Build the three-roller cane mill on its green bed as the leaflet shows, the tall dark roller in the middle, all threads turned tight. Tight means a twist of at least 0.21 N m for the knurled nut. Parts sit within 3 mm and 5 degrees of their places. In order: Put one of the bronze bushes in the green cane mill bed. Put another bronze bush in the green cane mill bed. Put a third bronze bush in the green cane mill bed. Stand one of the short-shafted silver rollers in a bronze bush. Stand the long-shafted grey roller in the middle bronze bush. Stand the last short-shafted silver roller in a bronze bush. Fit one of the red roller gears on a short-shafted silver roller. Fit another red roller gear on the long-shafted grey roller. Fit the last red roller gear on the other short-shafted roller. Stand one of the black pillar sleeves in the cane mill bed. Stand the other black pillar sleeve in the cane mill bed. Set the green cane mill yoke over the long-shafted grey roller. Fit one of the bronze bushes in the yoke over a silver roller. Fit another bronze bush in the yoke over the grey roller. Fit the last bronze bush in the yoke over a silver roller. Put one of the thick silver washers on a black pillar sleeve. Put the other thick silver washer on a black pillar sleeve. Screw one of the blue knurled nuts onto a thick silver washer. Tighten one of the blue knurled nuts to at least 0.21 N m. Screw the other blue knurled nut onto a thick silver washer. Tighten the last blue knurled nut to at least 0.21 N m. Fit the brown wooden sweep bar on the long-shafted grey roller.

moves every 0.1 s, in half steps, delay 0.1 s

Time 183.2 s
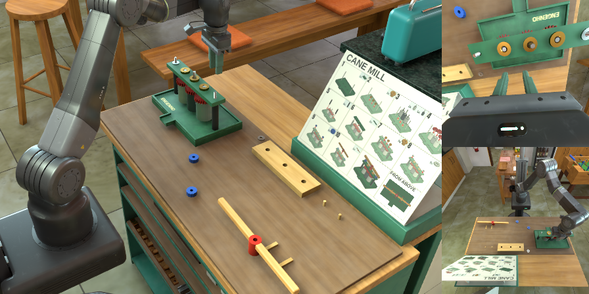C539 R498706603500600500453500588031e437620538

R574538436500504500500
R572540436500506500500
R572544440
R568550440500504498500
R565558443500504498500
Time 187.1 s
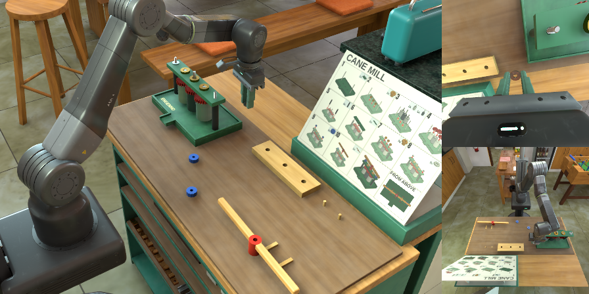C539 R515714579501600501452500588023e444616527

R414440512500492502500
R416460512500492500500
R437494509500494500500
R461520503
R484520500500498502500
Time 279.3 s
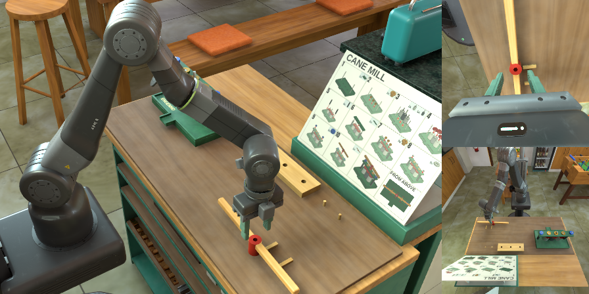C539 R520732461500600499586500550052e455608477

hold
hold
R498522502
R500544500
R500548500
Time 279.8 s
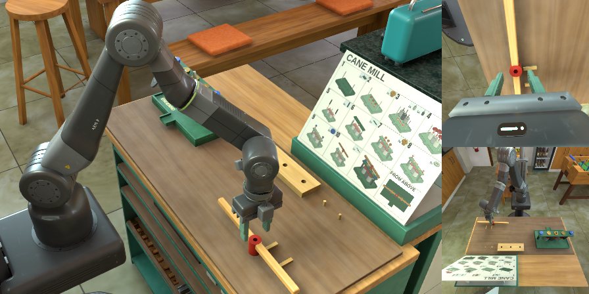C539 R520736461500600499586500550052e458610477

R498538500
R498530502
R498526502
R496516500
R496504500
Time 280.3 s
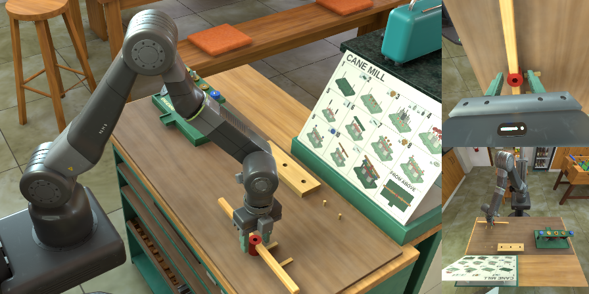C539 R520745461500600499586500550052e464614477

hold
R498498502500500500460
R498498502500500500460
R498498500500500500460
R498498500
R498498500500500500460
R498498502500500500468
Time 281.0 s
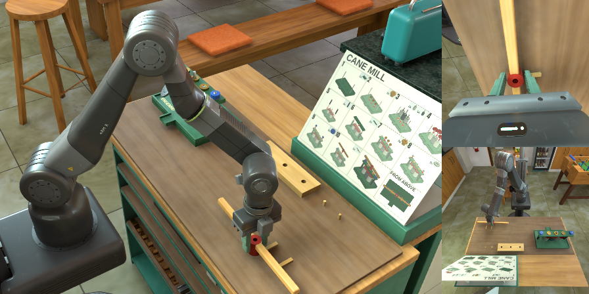C539 R520745461500600500586500550032e464614477

hold
hold
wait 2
R495476505
R494454513
R488436537
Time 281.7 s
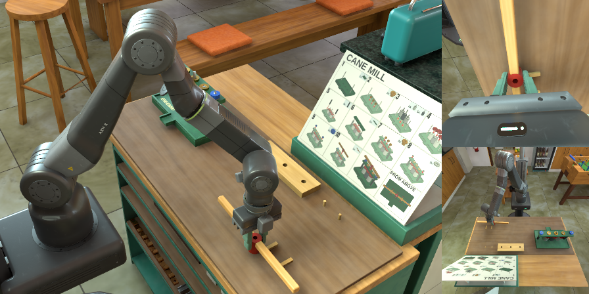C539 R519740462500600500586500550032e461611478

R481430560
R474434580
R471442591
R468448597
R468452599
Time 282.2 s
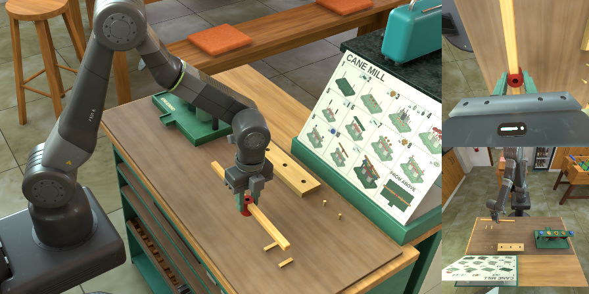C539 R513725483500600499586500550032e445603486

R468456601
R468460603
R467462605
R469464605
R470466603
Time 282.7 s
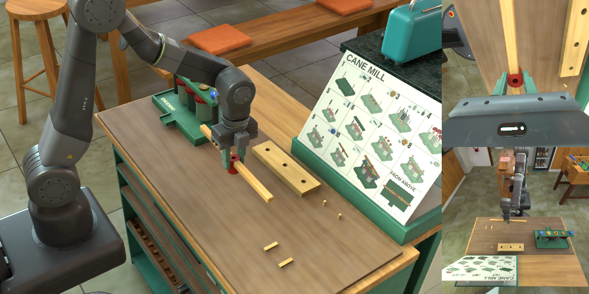C539 R505714511500600499586501550032e434599494

R468466603
R467468605
R469470607
R467472605
R467472605
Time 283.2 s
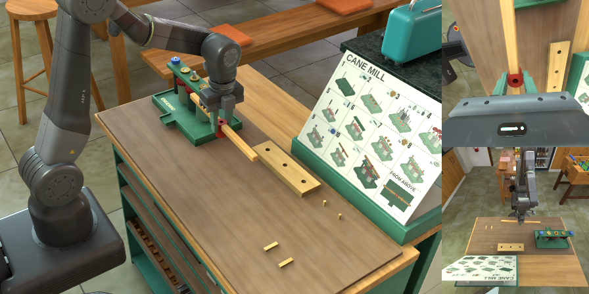C539 R497707539500600499586501550032e428599502

R469474607
R469476607
R467476607
R467478605
R467480605
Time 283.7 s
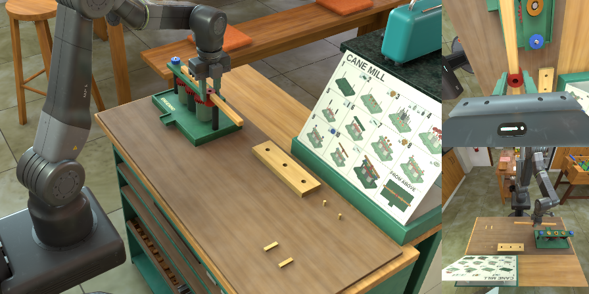C539 R489701568500600499586500550032e426602513

R467482605
R467482607
R467486605
R470490601
R473496593502498500500
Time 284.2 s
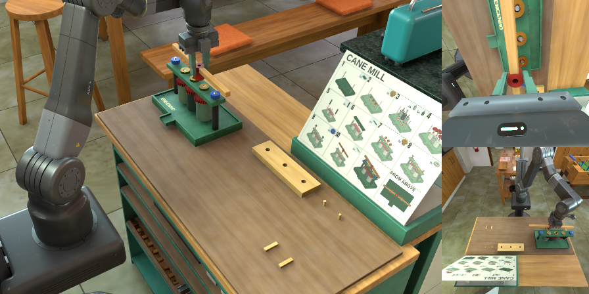C539 R480697596500600499586501550032e425608528

R477506572502496500500
R482512548502492500500
R491508523
hold
hold
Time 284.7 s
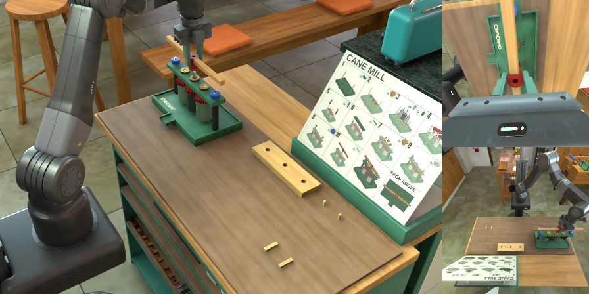C539 R477699609500600500584500554032e425613536

hold
hold
hold
R500496496
R501496494
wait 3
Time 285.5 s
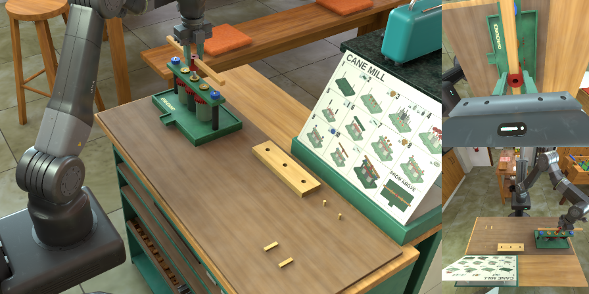C539 R477699608500600500584500554032e425613536

R500504496
R500512496
R500516498
R498516498
R498520498
R498524496
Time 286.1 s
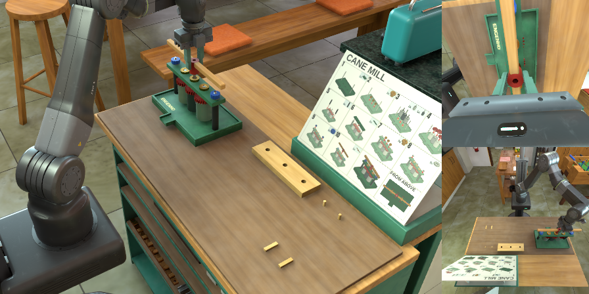C539 R477704608500600500584500554032e426614537

R500520498
R500510496
hold
R498498496
hold
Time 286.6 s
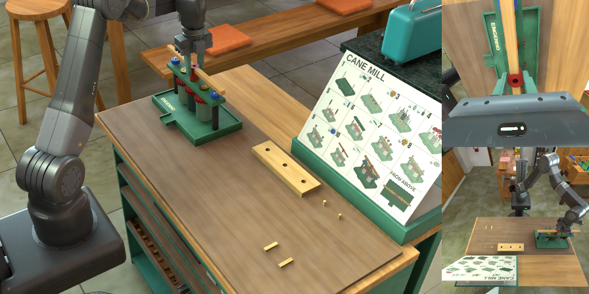C539 R477708608500600500584500554032e426615538

hold
R498500498500500500512
hold
hold
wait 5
R500482496
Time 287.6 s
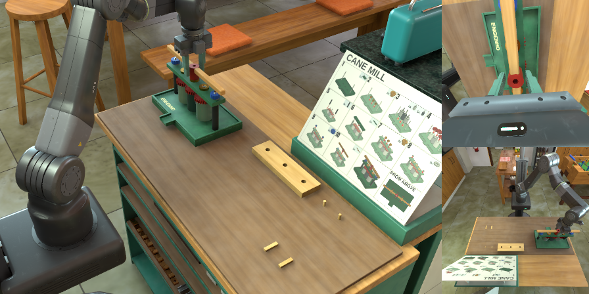C539 R477708608500600500584500554044e426615538

R500462496
R498442496
R493432493
R478428483
R461430473
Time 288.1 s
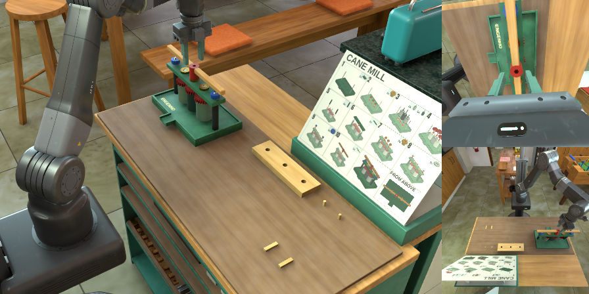C539 R475694607500600500584500554044e424611533

R448444464
R446462461
R453478468
R467488476
R482494486
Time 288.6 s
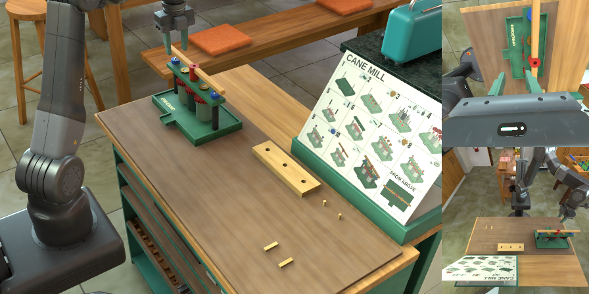C539 R463685599500600500584500554044e416603522

R493496493
hold
hold
hold
hold
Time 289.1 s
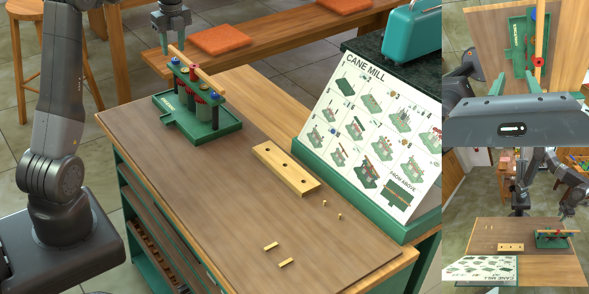C539 R462684598500600500584500554044e415603522

hold
hold
hold
hold
hold
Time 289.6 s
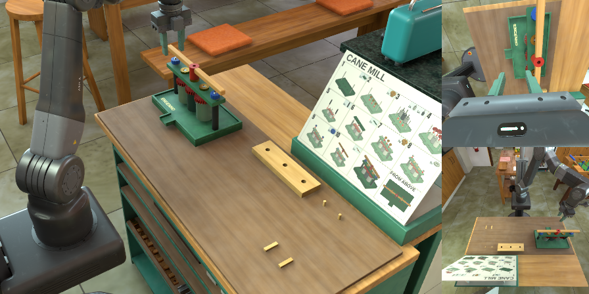C539 R462684598500600500584500554044e415603522

done
